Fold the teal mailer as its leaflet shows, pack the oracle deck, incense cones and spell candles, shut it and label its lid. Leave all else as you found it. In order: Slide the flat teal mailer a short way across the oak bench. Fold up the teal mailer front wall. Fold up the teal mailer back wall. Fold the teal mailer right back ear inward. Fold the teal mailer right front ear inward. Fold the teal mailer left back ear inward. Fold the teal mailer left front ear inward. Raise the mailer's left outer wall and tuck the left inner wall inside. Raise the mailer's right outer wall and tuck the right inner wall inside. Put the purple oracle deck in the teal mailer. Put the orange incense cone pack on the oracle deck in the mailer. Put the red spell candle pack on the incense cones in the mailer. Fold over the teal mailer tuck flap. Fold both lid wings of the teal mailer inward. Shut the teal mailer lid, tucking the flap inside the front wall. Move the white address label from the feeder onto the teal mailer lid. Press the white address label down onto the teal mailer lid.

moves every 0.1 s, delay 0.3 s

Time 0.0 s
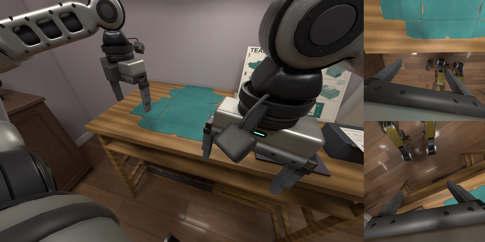C538 R526555284500600500415500553110e592511259 L463552338500600500585500447110e399515309 E532538

hold
R500497500 L500497500
R500491500e500491500 L500491500e500491500
R500483500e500482500 L500482500e500482500
R500476500e500477500 L500476500e500477500
R500473500e499476500 L500473500e501476500
R500476500e500478500 L500476500e500478500
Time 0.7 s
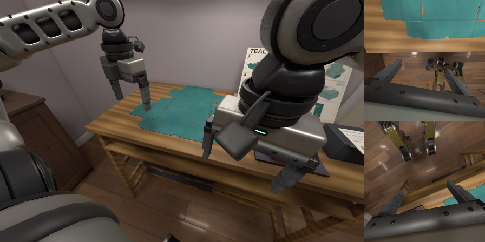C538 R526555284500600500415500553110e592512259 L463551338500600500585500447110e399516309 E532538

R500479500e500479500 L500479500e500479500
R500482500e500480500 L500482500e500480500
R500487500e501483500 L500487500e499483500
hold
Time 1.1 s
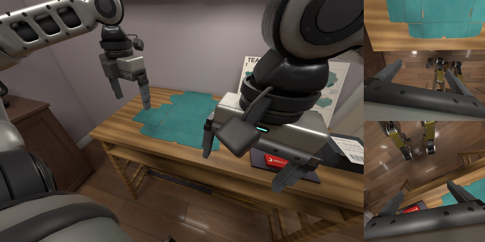C538 R526554284500600500415500553110e592512259 L463550338500600500585500447110e400516309 E532538

hold
hold
hold
hold
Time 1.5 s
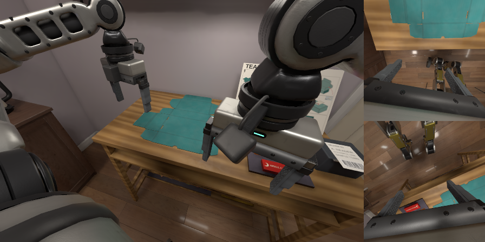C538 R526556284500600500415500553110e593511259 L463552338500600500585500447110e399515309 E532538

B500500501
B500500505
B500500512
B500500519
B500500527
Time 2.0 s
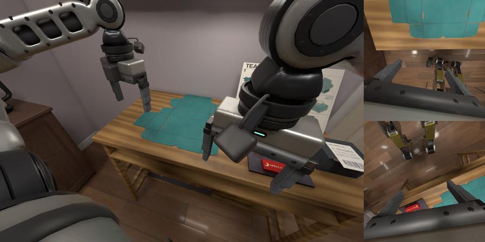C538 R526555284500600500415500553110e592511259 L463551338500600500585500447110e399515309 E532538

B500500534
L499500500 B500500541
B500500547
R499500500 B500500554
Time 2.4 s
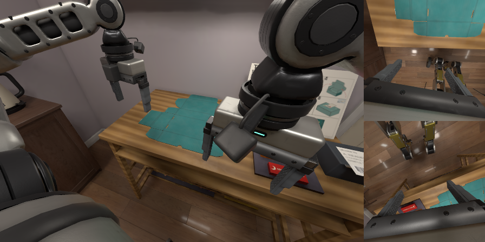C538 R526555284500600500415500553110e592511259 L463551338500600500585500447110e399515309 E532538

B500500559
B500500564
B500500569
L499500499 B500500573
